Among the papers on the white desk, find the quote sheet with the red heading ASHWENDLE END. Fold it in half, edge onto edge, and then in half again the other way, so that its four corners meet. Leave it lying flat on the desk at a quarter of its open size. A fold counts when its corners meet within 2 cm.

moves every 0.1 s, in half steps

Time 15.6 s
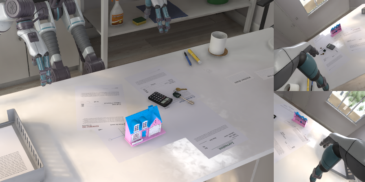C536 R419730593499600500549500413119t521486652i530630654m506630655e312724661 L531715682501600499451501587119t522514652i530370654m506370654e589701787

hold
L500502500
R500502500e500496502 Le500498502
Re497492506 Le499492506
Re497486507 Le498488508
Re494482509 Le498486510
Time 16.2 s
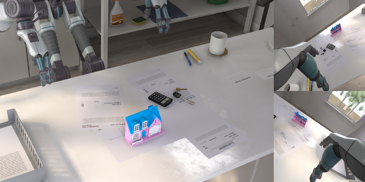C536 R419730593499600500549500413119t521486652i530630654m506630655e311722661 L531715682501600499451501587119t522514652i530370654m506370654e589700788

R500502500e494480509 L500502500e498484512
Re494478511 Le497482514
Re493474513 Le497478516
R500502500e493472513 Le497476516
Re493472513 Le495476515
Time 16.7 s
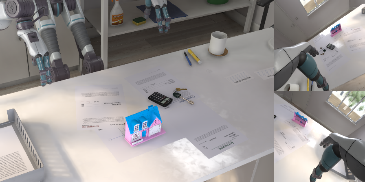C536 R419730593499600500549500413119t521486652i530630654m506630655e310716664 L531715682501600499451501587119t522514652i530370654m506370654e588694791

Re493470513 Le495476515
Re493468513 L500502500e495474515
Re494470511 Le495474513
Re494472511 Le495474513
Re496472509 Le496474511
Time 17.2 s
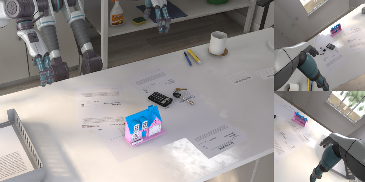C536 R419730593499600500549500413119t521486652i530630654m506630655e308708668 L531715682501600500451501587119t522514652i530370654m506370654e587687795

R500498500e496474509 Le496476511
R500500500e497478507 L500500500e496480509
Re499480506 Le497482507
R500500500e499484506 Le497484507
R500498500e499486504 L500498500
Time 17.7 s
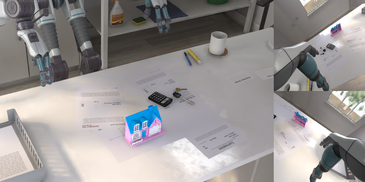C536 R419730593499600500549500413119t521486652i530630654m506630655e307702670 L531715682501600499451501587119t522514652i530370654m506370654e586682797

R500498500e500492502
hold
hold
hold
hold
R504498503500500498500
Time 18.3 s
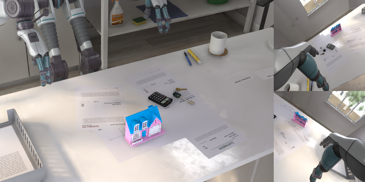C536 R419730593499600500549500413119t521486652i530630654m506630655e307701670 L531715682501600499451501587119t522514652i530370654m506370654e586681797

R507500505503500494500
R515502509506500491500
R520504514508500489500e500500500
R525504517511502486500
R530502522514502482500
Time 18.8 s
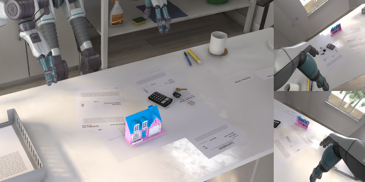C536 R424731597509599507549502413119t521486652i530630654m506630655e307702670 L531715682501600499451501587119t522514652i530370654m506370654e586681798

R537502528516502479500e500504502
R541500530519502475500e498500502
R545496533524502472500e500504502
R548494538526504470500e501510504
R550488538529506467500e499510506
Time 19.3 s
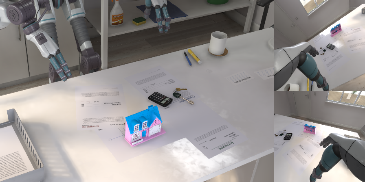C536 R437730607533591526547508412119t521486652i530630654m506630655e308703671 L531715682501600499451501587119t522514652i530370654m506370654e586681798

R551484540532506463500e499510506
R551478540536508462500e499510506
R553470541540510461500e501512506
R552462538544510460500e501512506
R548456534547512458500e501514506
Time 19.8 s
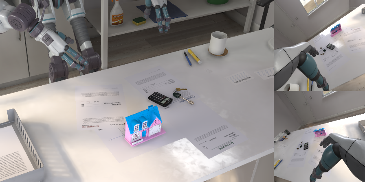C536 R453721619563560549545523414119t521486652i530630654m506630655e308706672 L531715682501600499451501587119t522514652i530370654m506370654e586681798

R542450526551514457500e500514508
R537444519555516458500e500514508
R531440510559518456500e500514508
R526438501563518457500e500518508
R519438487565520458500e502518509
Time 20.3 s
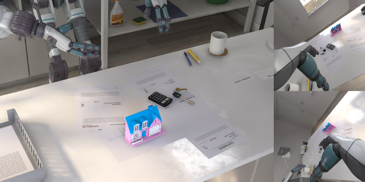C536 R463703622584501554547549427119t521486652i530630654m506630655e308710674 L531715682501600499451501587119t522514652i530370654m506370654e586681798

R509442475569520458500e500518510
R501446465573520457500e500518512
R495454454575522458500e500518512
R487468442577522460500e500518512
R480482433579522462500e500520512
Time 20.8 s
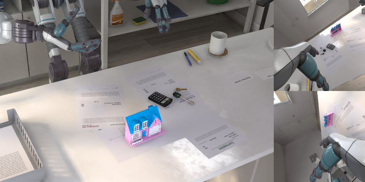C536 R462688609581443516558570459119t521486652i530630654m506630655e308714676 L531715682501600499451501587119t522514652i530370654m506370654e586681798

R473494428583522463500e502520513
R471508427583522461500e502518513
R473516430583522461500e506520509
R478524435585522461500
R486526446585520461500
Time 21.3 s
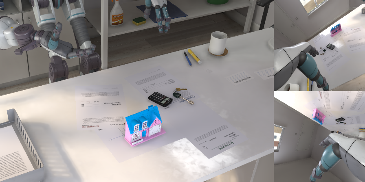C536 R454690587553432449579562500119t521486652i530630654m506630655e310719679 L531715682501600499451501587119t522514652i530370654m506370654e586681798

R495532460585518461500
R505542474584516463500e526528501
R511554488584514465500e530532504
R518566503585512470500e528530503
R520570514585510474500e529524499
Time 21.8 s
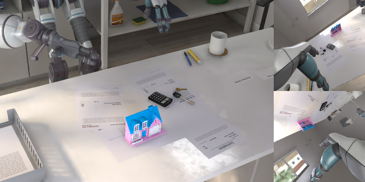C536 R455706581528480406595523523119t521486652i530630654m506630655e317727680 L531715682501600499451501587119t522514652i530370654m506370654e586681797

R519574516584510477500
R514572513583514479500
R506566503583516483500
R497556493578520487500
R490544490574522488500e528486471
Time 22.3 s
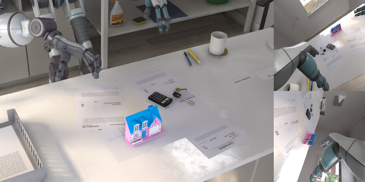C536 R456727582515547413599491512119t521486652i530630654m506630655e325730677 L531715682501600499451501587119t522514652i530370654m506370654e586681797

R489536494569524491500e524482470
R488526500565522492500e524480470
R490520508562522494500e526482472
R491512513558520495500e523482474
R493506517552518496500e523484476
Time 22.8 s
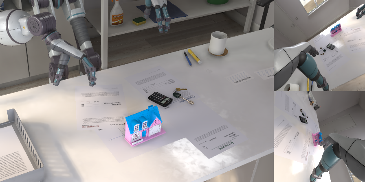C536 R452735585505587450598486485119t521486652i530630654m506630655e331725669 L531715682501600499451501587119t522514652i530370654m506370654e586681797

R492502519547516499500e520484479
R494496521543514500500e518484479
R496492520539514499500e518484481
R496494520535512501500
R497488518529510499500
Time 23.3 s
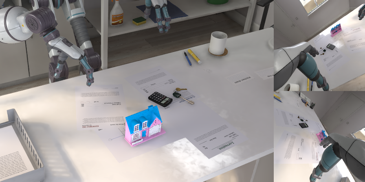C536 R451734592501599484595494468119t521486652i530630654m506630655e336721664 L531715682501600499451501587119t522514652i530370654m506370654e586681797

R497492518524508501500
R497492514520506502500
R498492512516504501500
R498494508512504500500
R497496504508502502500
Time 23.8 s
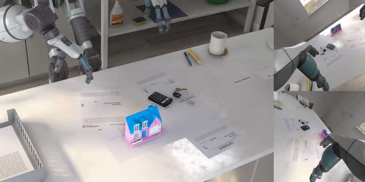C536 R450733596500600499593499463119t521486652i530630654m506630655e338720663 L531715682501600499451501587119t522514652i530370654m506370654e586681797

hold
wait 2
Li499500500m500503500
Li497500500m500524497
Li494500500m501558479
Li493500499m502569450
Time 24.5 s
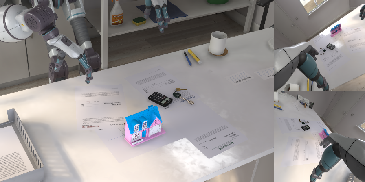C536 R450732596500600500593500463119t521486652i530630654m506630655e339720662 L531715682501600499451501587102t522514652i526371653m506412644e586681798

Lm502549445
Lm502520460
hold
Lm500501494
Lm500500498
Ri499500500m500497500
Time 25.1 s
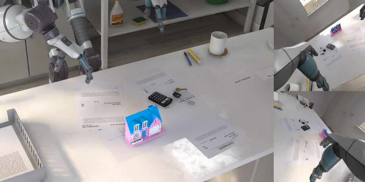C536 R450732596500600500593500463119t521486652i530630654m506630655e339720662 L531715682501600499451501587083t522514652i522374654m508446593e586681798

Ri497500500m500476497
Ri494500500m501442479
Ri493500499m502431450
Rm502451445
Rm502480460
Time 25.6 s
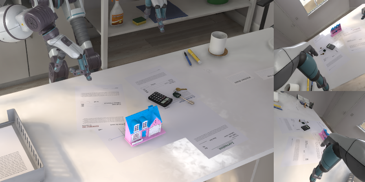C536 R450732596500600500593500463086t521486652i523627654m507558610e339720662 L531715682501600499451501587083t522514652i522374654m508446593e586681798

hold
Rm500499494
Rm500500498 L498500500t500499500i499501500
R511512504498496500500 L474516499500496508500t500496501i499505500
R525532509496490499500 L442538495502492519500t500493501i500507500
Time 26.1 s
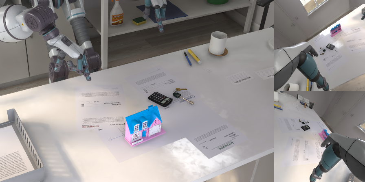C536 R451733596500600500593500464083t522486652i522625654m508554593e339720662 L529716682498600499450500587080t522512652i521379655m508446593e585682797

R532546512496486501500 L422554491503488525500t500491501i500507499
R534546513498484502500 L416556490503488525500t500489501i500506499e483546460
R534544513496484501500 L416556492501488527500t500489500i500507499e481542464
R534544515496486499500 L418554494501488527500t500489500i500508500
R534544515496486499500 L418554494503488527500t500489500i500510500
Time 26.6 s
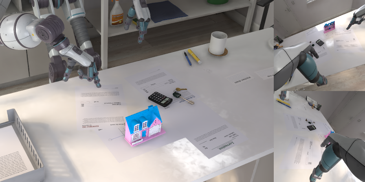C536 R460745600499600496597500477083t522486652i522625654m508554593e344725664 L507730680475597500443485580058t522496653i522391655m508446593e581694787

R534544513496484501500 L418556492503488527500t500489500i500511500
R532544512496484501500 L418558490501488527500t500489500i500511500
R532544512496486499500 L418556492501488527500t499490500i500511500e470556478
R532544512496486499500e520510502 L418556494503488525500t499490500i500510500e469556480
R534544513496484501500 L418556494503488525500t500491500i500505500e465560483
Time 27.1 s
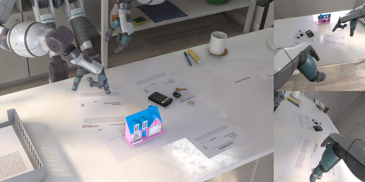C536 R469757603499600492600500492083t522486652i522625654m508554593e350729665 L483745677452588498440469573034t521481653i522407655m508446593e573710780

R523530508 L440540496501492518500t500501500e473546493
R509514506498496500500 L476516497498496508500t501492499i502511498m500500498
L498500500t500500499i500502500m500500499
Lt500496500m500500501
Li499495501m500500501
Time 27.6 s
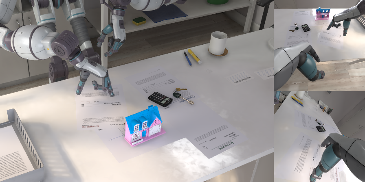C536 R472761604500600491600500497083t522486652i522625654m508554593e352730665 L475750677445584496440463571026t521475653i522412655m509446592e569716779

R502514500502500500500 Lt500498500i500498500
R502534502502498500500
R501540506 Lt500499500
R501534504500498498500
R502526502
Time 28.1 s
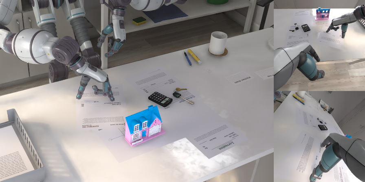C536 R472768605500600492600500498083t522486652i522625654m508554593e353732667 L475750676445584496440463571025t522473653i522411655m509446593e569716779

R502520502
hold
R500508500
Ri500506498
hold
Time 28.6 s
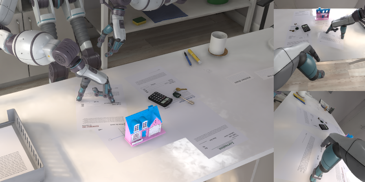C536 R472770605500600491600500498084t521486652i522627654m508554593e353733667 L475750677445584496440464571025t522473653i522411655m509446593e569716779

R498506500i500507497
R492504509500496500500i500505498
R484502521500490498500t501501500
R477502532500486498500
R474502538500484498500i500503499
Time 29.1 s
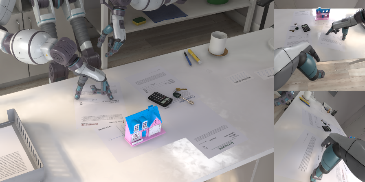C536 R469770610501600491600500506085t521487652i522629653m508554593e349733668 L475750677445584496440463571025t522473653i522411655m509446593e569716779

R472502541502482500500t502500501i500501500
R469502543502482500500
R472502541500484498500i500499500
R472502539500486498500
R474502538502488500500
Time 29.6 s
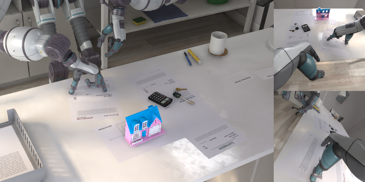C536 R461770621502600491598500520085t522486652i522629653m508554593e340733671 L475750677445584496440463571025t522473653i522411655m509446593e569716779

R474502538502488500500
R476502538502488500500
R474500540502488498500t502501501
R474500540502488498500
R474502540500488500500
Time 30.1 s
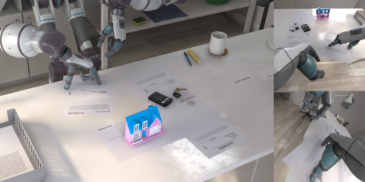C536 R455770632503600492595500531085t522487652i522630652m508554593e332732675 L475750677445584496440463571025t522473653i522411655m509446593e569716779

R482502529500492500500
hold
hold
hold
Rt500501500
Rt499500500
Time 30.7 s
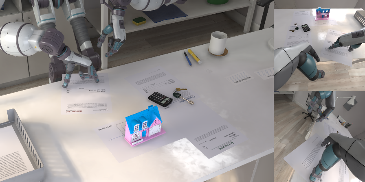C536 R453770634503600492594500533085t523487652i522630652m508554593e329732676 L475750677445584496440463571025t522473653i522411655m509446593e569716779

hold
hold
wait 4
Rt499501499
hold
hold
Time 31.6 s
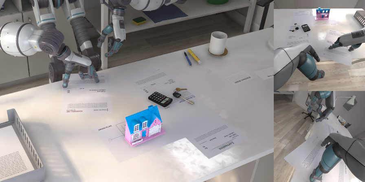C536 R453770634503600492594500533085t522487651i522630652m508554593e329732676 L475750676445584496440463571025t522473653i522411655m509446593e569716779

Rt499500500
Rt499501501
hold
Rt500500501
hold
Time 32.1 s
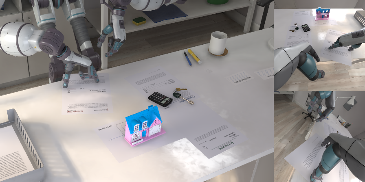C536 R453770634503600492594500533084t521487652i522630652m508554593e329732676 L475750677445584496440463571025t522473653i522411655m509446593e569716779

hold
hold
hold
Rt501500500
hold
hold
Rt501500500
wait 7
Rt501499499
hold
Rt500498499
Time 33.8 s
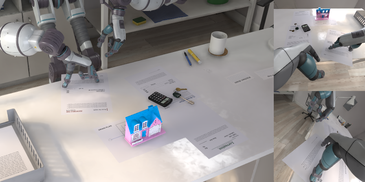C536 R453770634503600492594500533087t522485651i522630652m508554593e329732676 L475750676445584496440463571025t522473653i522411655m509446593e569716779

Rt499500500
hold
Rt500501501
Rt500501501
Rt500502501
hold
